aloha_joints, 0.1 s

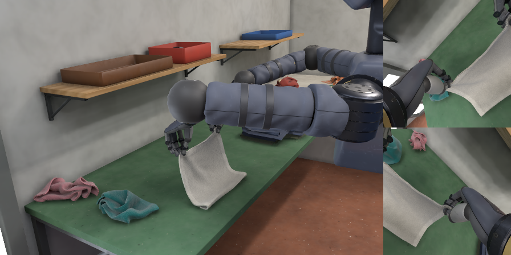R joints 93 42 -101 103 56 -62 66, 597 -146 187, 0 0 -100, 99 11 0, 0, tips 15 47 121, 21 59 126, 4 55 124, -13 50 122, -28 52 109. L joints 98 32 -108 98 61 -56 66, 601 79 187, 0 0 -100, -97 23 0, 0, tips 12 -43 124, 22 -49 125, 9 -54 127, -13 -47 122, -28 -49 109. Torso joints 725. Base. Camera -52 992 647, 53 -79 -32, -84 -54 -5
[1.712, 0.555, -1.879, 1.718, 1.058, -0.976, 1.154, 0.00, 0.012, -0.043, 0.124, 0.022, -0.049, 0.125, 0.009, -0.054, 0.127, -0.013, -0.047, 0.122, -0.028, -0.049, 0.109, 1.618, 0.733, -1.755, 1.800, 0.984, -1.082, 1.145, 0.00, 0.015, 0.047, 0.121, 0.021, 0.059, 0.126, 0.004, 0.055, 0.124, -0.013, 0.050, 0.122, -0.028, 0.052, 0.109, 0.725, 0.000, 0.000, 0.000]

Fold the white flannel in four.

[1.684, 0.513, -1.908, 1.621, 1.055, -0.914, 1.130, 0.00, 0.022, -0.086, 0.097, 0.018, -0.024, 0.112, 0.005, -0.038, 0.118, -0.013, -0.047, 0.122, -0.028, -0.050, 0.109, 1.578, 0.698, -1.761, 1.707, 0.965, -1.029, 1.117, 0.00, 0.021, 0.081, 0.099, 0.019, 0.031, 0.113, 0.005, 0.044, 0.119, -0.013, 0.050, 0.122, -0.028, 0.052, 0.109, 0.725, 0.000, 0.000, 0.000]
